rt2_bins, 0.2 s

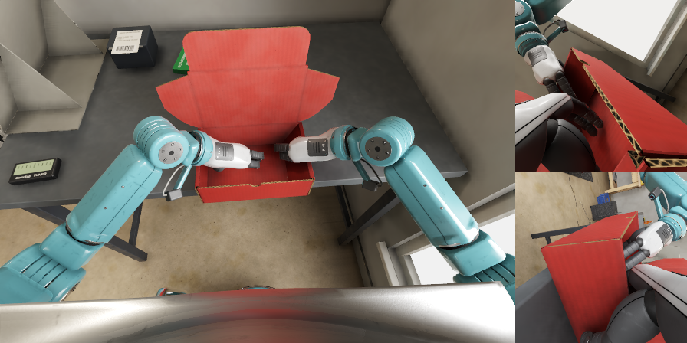R 466 -112 882, 61 5 -79, -6 100 2, 35, tips 15 24 124, 21 75 125, 4 74 125. L 438 36 867, 38 -1 -92, -4 100 -3, 72, tips 12 -3 124, 20 -93 125, 4 -89 125. Base. Camera 125 -3 1369, 51 -2 -86, -4 -100 0

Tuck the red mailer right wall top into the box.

0 128 127 129 126 118 126 185 128 131 128 128 125 128 128 127 128 128 128 128 128 128 128 104 128 129 128 128 128 128 128 128 128 128 128 128
